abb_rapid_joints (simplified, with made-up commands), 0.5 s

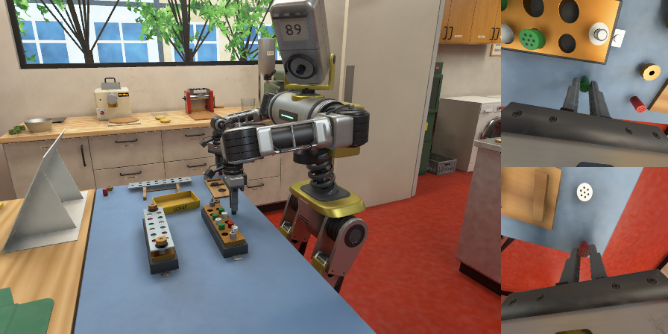R joints 107 126 -120 125 -107 83 -25, 185 -478 32, 0 0 -100, 46 -89 0, 17. L joints 87 -1 -107 106 -98 75 -78, 274 -73 32, 0 0 -100, -12 -99 0, 17. Torso joints 435. Base. Camera 629 908 513, -37 -87 -31, -92 40 -1
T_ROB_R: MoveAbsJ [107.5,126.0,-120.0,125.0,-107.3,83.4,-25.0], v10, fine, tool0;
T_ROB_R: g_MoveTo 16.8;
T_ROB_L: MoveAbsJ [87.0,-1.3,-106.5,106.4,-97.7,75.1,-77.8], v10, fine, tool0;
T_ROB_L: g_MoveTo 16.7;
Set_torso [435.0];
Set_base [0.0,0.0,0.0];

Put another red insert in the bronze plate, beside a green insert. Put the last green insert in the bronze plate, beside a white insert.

T_ROB_R: MoveAbsJ [108.8,122.8,-111.9,130.6,-101.3,92.2,-16.6], v150, fine, tool0;
T_ROB_R: g_MoveTo 9.8;
T_ROB_L: MoveAbsJ [91.9,2.4,-101.3,110.0,-92.0,78.8,-79.3], v100, fine, tool0;
T_ROB_L: g_MoveTo 9.8;
Set_torso [433.4];
